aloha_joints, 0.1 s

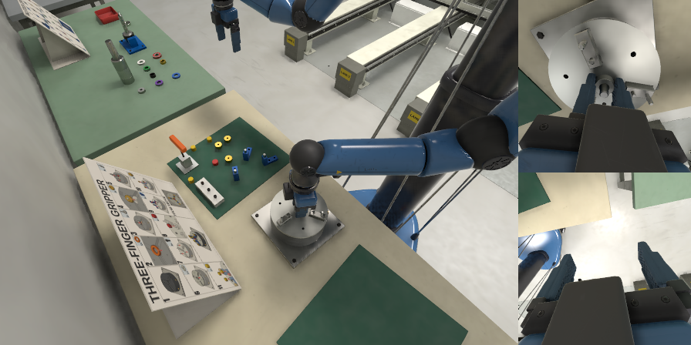R joints 72 27 78 0 -105 -72, 242 -704 227, 0 0 -100, 0 -100 0, 94. L joints -40 17 70 0 -87 11, 429 -76 93, 0 0 -100, -48 -88 0, 28. Torso joints 845. Base. Camera 698 161 763, -31 -49 -82, -81 58 -5
[-0.692, 0.292, 1.218, 0.005, -1.510, 0.189, 0.29, 1.250, 0.473, 1.363, 0.000, -1.836, -1.250, 1.00, 0.845, 0.000, 0.000, 0.000]

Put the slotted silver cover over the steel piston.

[-0.693, 0.292, 1.219, 0.004, -1.511, 0.190, 0.45, 1.250, 0.473, 1.362, 0.000, -1.835, -1.250, 1.00, 0.845, 0.000, 0.000, 0.000]
